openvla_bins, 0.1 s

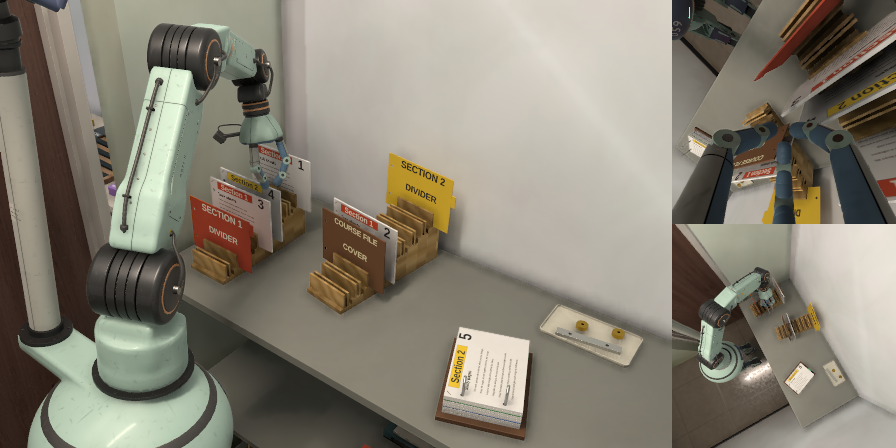R -152 -97 1523, 14 95 28, 37 -32 87, 17, tips 0 -17 147, 14 8 146, -14 8 146. Base. Camera 949, 0 -85 -53

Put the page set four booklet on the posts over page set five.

116 121 141 140 136 137 30 128 128 128 128 128 128 128 128 128 128 128 128
